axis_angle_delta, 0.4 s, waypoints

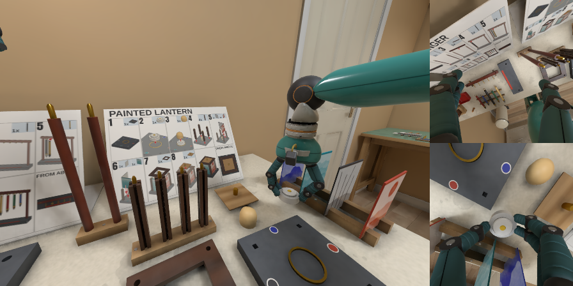R 527 -159 68, 0 -1 -100, 50 86 -1, 38, tips 0 -27 145, 12 28 146, -12 28 146. L 415 420 376, -1 0 -100, 1 -100 0, 126, tips 0 75 145, 12 -74 147, -12 -74 147. Base. Camera 201 7 292, 95 7 -29, 8 -100 0

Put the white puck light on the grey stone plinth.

right position: -10.8 1.6 1.6; rotation: 0.17 0.29 -0.94 1.7; gripper: 2.4; thumb: 0.0 3.1 -1.3; index: 0.0 -2.6 -0.9; middle: 0.0 -2.6 -0.9
left position: 0.0 0.0 0.0
base: 0.0 0.0 0.0
